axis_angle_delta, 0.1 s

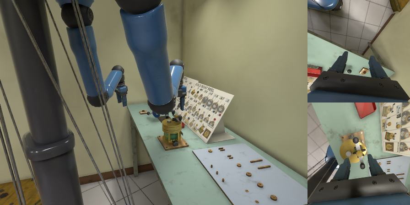R 491 82 203, 3 2 -100, 91 -42 2, 53. L 390 505 161, 10 10 -99, 2 99 10, 64. Base. Camera -166 -581 527, 58 76 -30, 79 -61 -3

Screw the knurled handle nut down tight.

right position: -2.1 -1.6 2.1; rotation: 0.60 -0.80 0.00 5.6; gripper: 6.0
left position: 0.0 -0.1 0.0
base: 0.0 0.0 0.0
